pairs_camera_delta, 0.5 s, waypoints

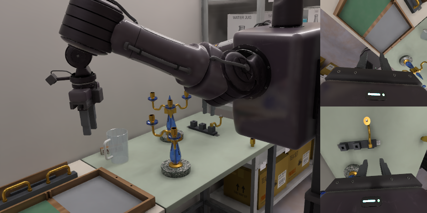R 231 27 1562, 2 96 28, 68 19 -70, 35. L -197 60 921, 6 95 31, 15 -31 94, 35. Base. Camera 638, -6 -95 -30

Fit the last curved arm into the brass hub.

R: position x=+14 y=+19 z=+43 rotation rx=+0.0 ry=-1.5 rz=+0.1 | L: position x=+0 y=+0 z=+0 | base forward=+0 left=+0 turn_left=+0.0
